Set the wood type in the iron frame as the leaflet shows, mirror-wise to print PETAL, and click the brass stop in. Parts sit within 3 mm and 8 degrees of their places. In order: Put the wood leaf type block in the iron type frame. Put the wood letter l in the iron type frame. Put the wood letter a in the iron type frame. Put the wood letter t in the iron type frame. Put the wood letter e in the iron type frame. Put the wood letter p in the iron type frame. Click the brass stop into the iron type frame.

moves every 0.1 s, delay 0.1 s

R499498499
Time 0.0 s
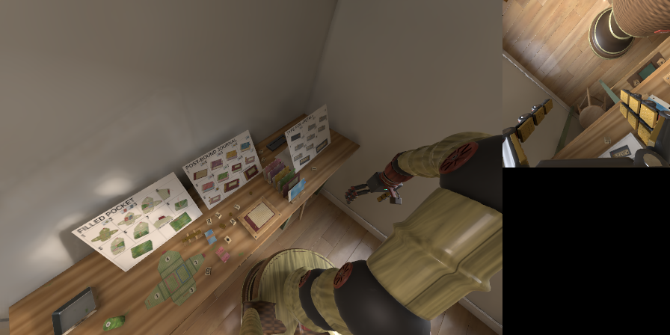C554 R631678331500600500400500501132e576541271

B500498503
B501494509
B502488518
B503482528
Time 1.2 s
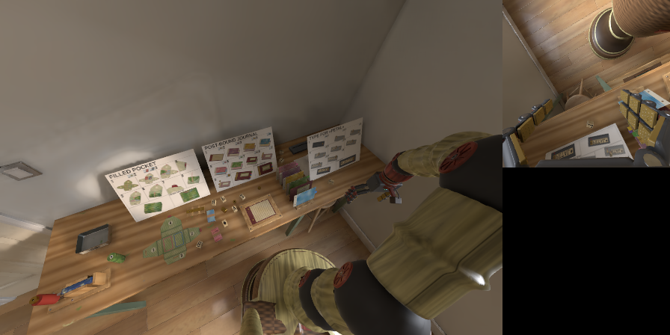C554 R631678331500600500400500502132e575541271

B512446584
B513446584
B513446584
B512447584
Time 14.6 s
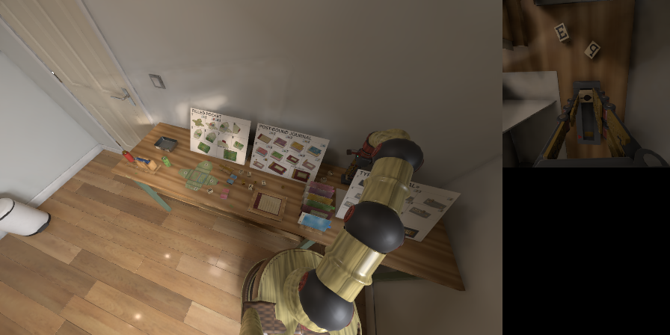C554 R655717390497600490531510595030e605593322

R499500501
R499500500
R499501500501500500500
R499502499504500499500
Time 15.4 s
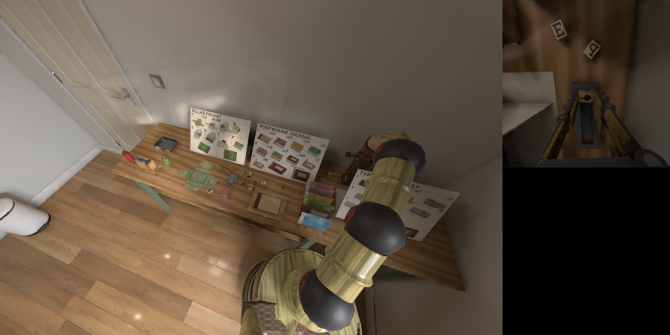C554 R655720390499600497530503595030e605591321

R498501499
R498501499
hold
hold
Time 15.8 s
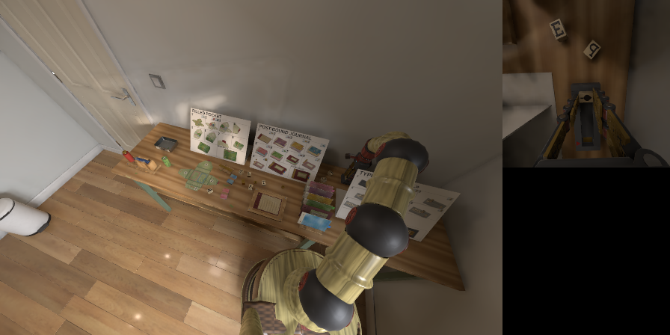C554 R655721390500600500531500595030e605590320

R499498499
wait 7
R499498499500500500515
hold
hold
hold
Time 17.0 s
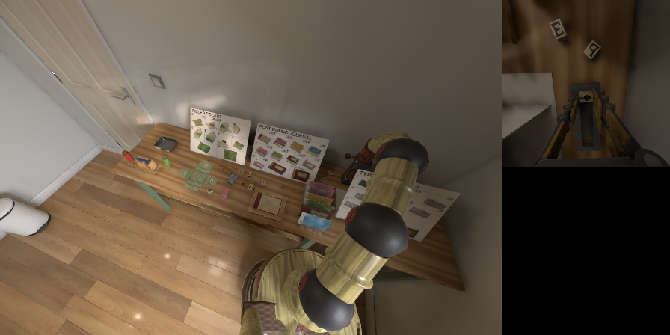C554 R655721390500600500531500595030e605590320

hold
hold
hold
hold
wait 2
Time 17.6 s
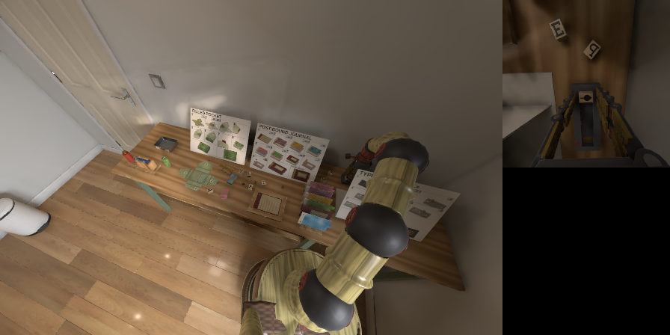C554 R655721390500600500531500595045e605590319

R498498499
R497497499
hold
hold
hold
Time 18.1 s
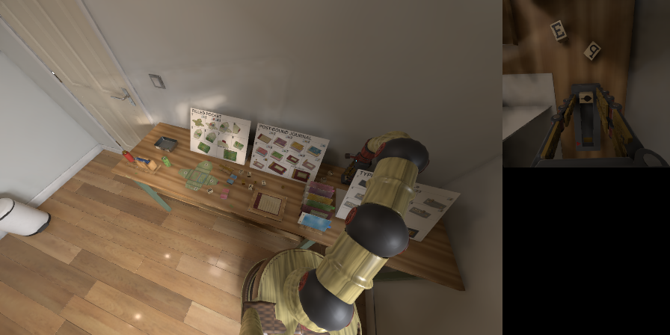C554 R654721390500600500531500595045e604590319

R498489499
R494479499
R486465499
R476458496500499500500
R464453494500498500500
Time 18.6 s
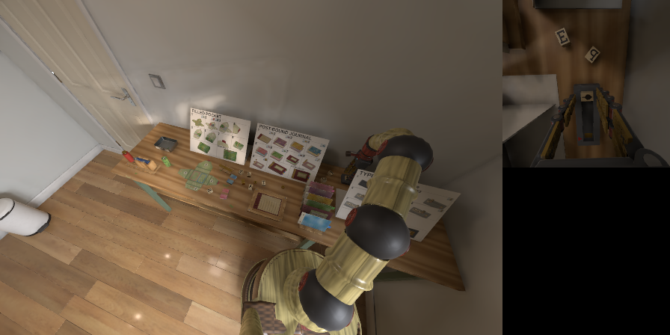C554 R651714389500600500531500595045e601584317

R454454489500497500500
R448458483499494500500
R447463476499490501500
R452471465499484501500
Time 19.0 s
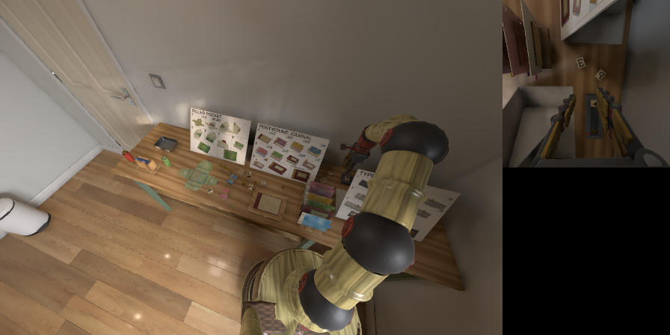C554 R635695386501600501526499597045e589567309

R461479453499480501500
R473487442499476501500
R483493436499474501500
R493498433499474501500
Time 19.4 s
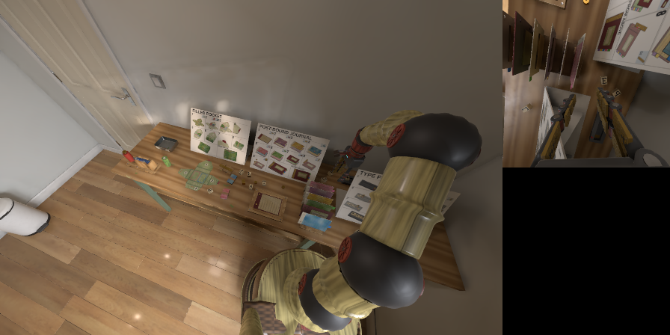C554 R619686368501600501498499600045e579552294

R501503432499476501500
R511511434498481501500
R520519438498486500500
R528527445499491500500
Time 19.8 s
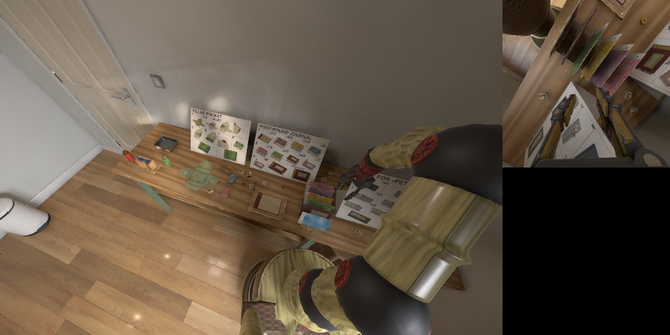C554 R618687345500600502468499595045e576545279

R531532451499494500500
R531533457499496500500
R529532463
R525528469499499499500
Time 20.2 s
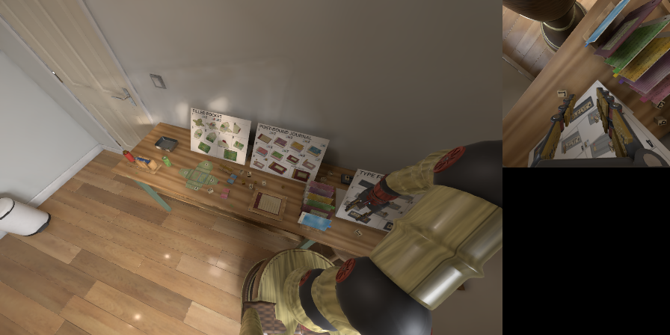C554 R631700321499600501456499590045e585549276

R521526474
R517522480
R513519485
R508515490
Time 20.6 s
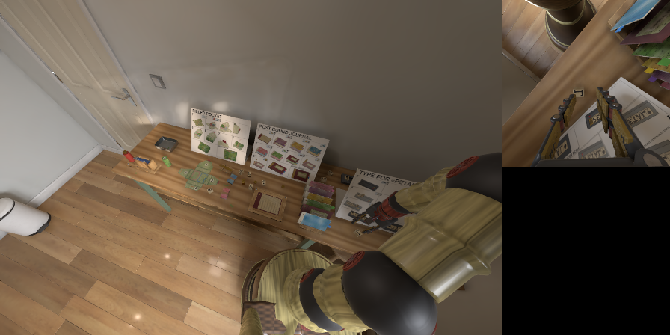C554 R640712311499600500455499589045e594555276

R504511494
R501505497
hold
hold
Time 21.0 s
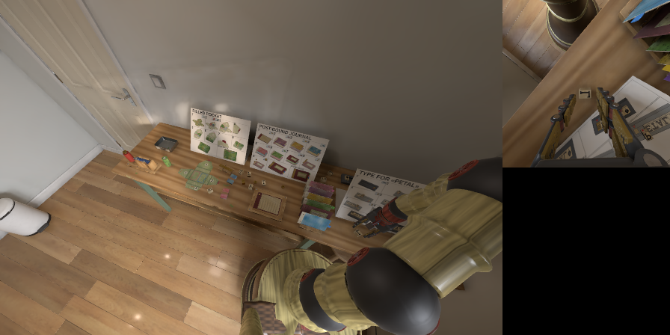C554 R642717308500600500455500589045e598558277

hold
R499505498
R499512497500499500500
R499515497
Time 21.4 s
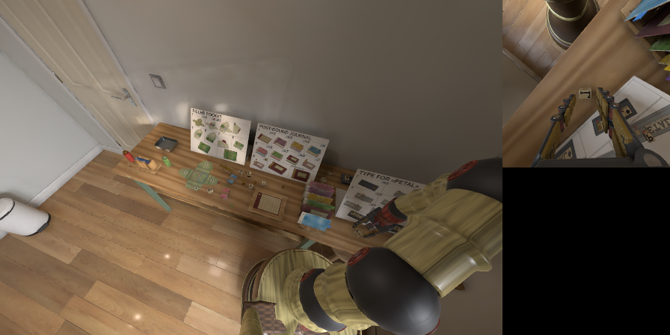C554 R643719308500600500455500589045e599558278

R499512498
R499506499
hold
hold
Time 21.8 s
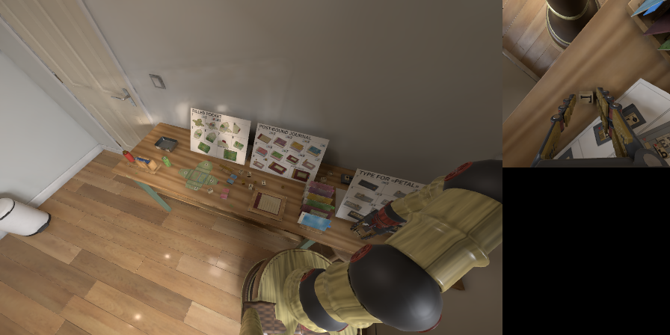C554 R642723307500600500454500589045e601562279

hold
R499498499500500500481
hold
hold
hold
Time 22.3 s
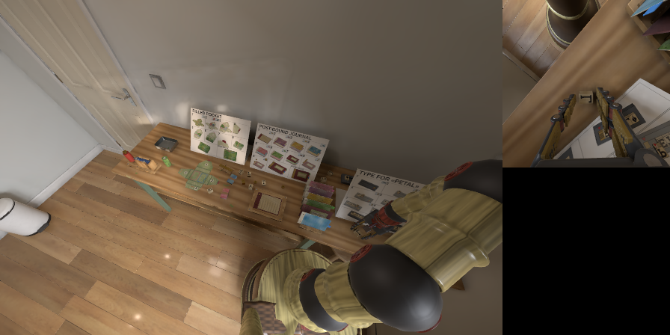C554 R642723308500600500454500589044e602562279

hold
hold
R499497499
R498488501500499500500
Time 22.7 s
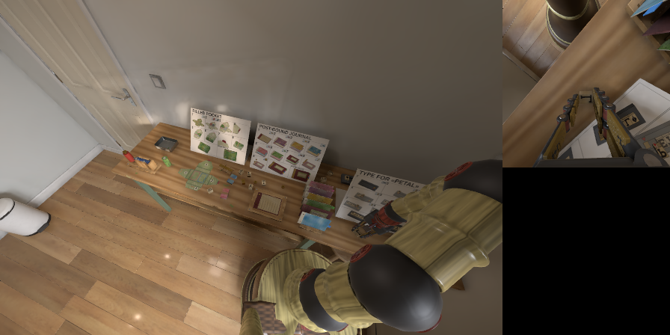C554 R642723308500600500454500589030e602562279

R496478503500497500500
R491466510500491499500
R483460517500484500500
R476457527499476500500
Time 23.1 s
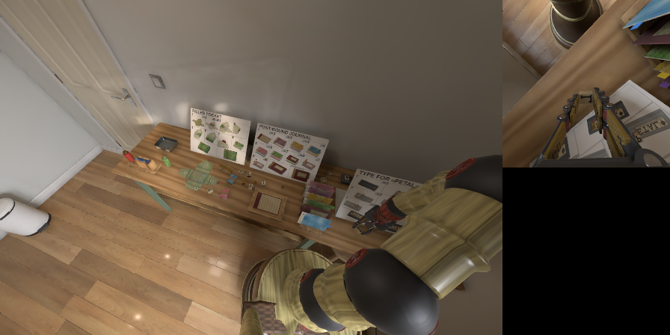C554 R641716310500600500449500586030e596557277

R471460534499470500500
R468464539499466499500
R466468541499464500500
R466472543500463500500
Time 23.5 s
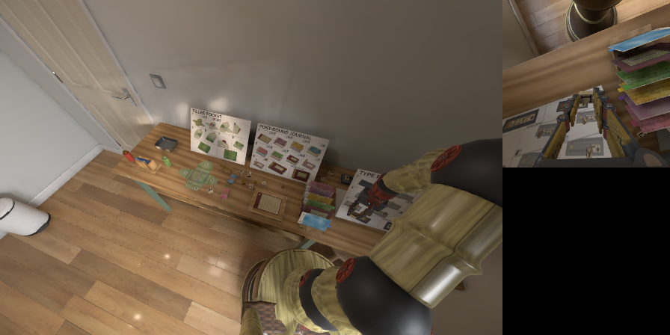C554 R628698325503600498416503554030e583548277

R467476546500464500500
R470482550500465500500
R475488554500465500500
R488494559501467500500
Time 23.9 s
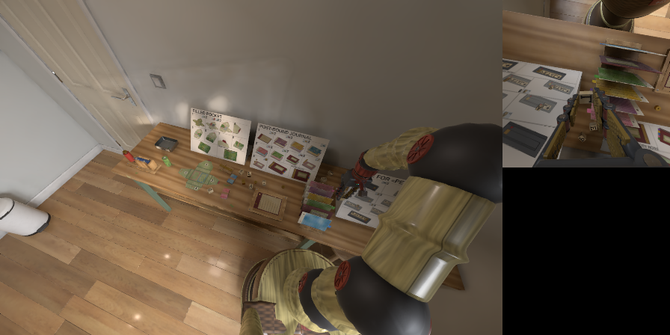C554 R616689345505600499400505505030e575545281

R503499561501469499500
R519502560502469499500
R530502557502469499500
R539504551502469499500
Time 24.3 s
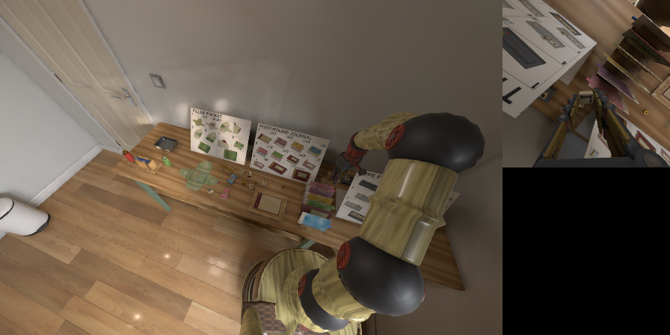C554 R617689367506600501406506466030e577551295

R545509543502469499500
R550517532503468499500
R553523522503469499500
R550527511503473499500
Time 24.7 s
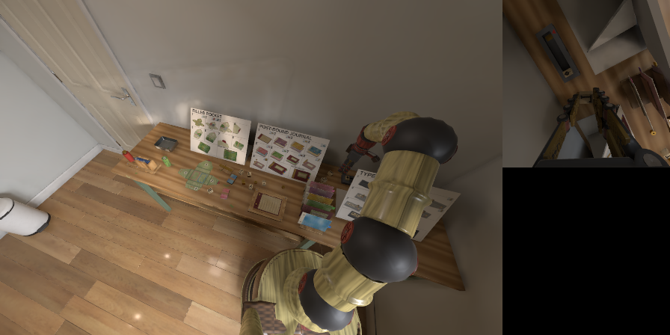C554 R635693385505600505430507429030e588563307

R545529503502477498500
R537529498502481498500
R530528496502485498500
R521526496501489499500
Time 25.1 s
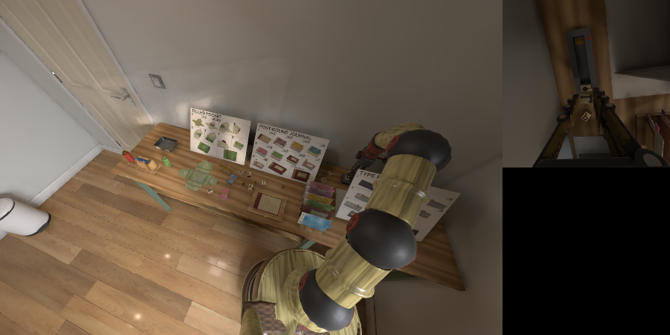C554 R654706388503600508461509408030e600576312

R513524496501493499500
R507518497
R503513497500499499500
R501505498500499500500
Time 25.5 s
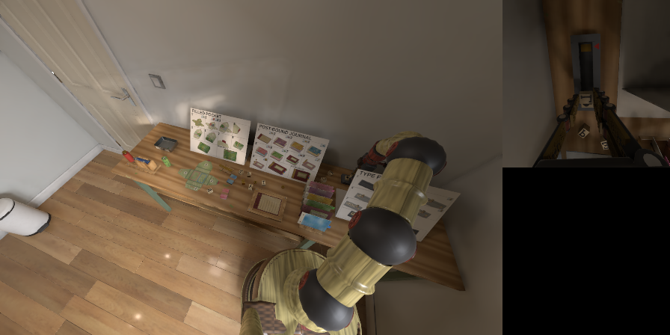C554 R660716387503600509469510405030e605583314

hold
hold
hold
hold
R498500500
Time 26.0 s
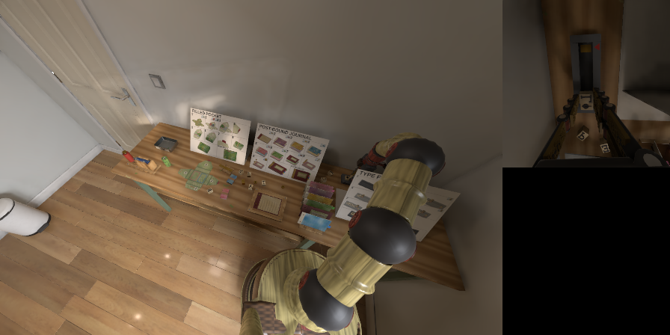C554 R660717387503600509470510405030e606584314

R497503500
R497503499
R498501498
R499500498
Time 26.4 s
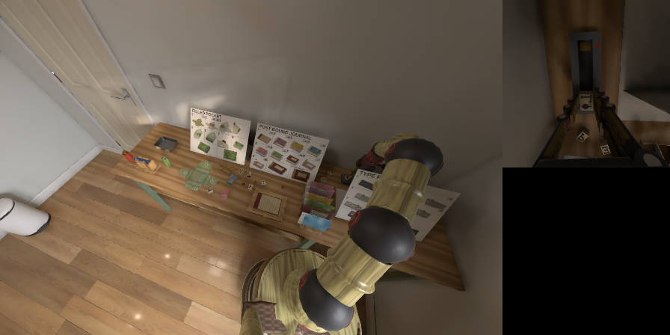C554 R660719387503600509470510405030e606585315

R499501498
R499502499498501500500
R499501501496500501500
R498501502494500502500
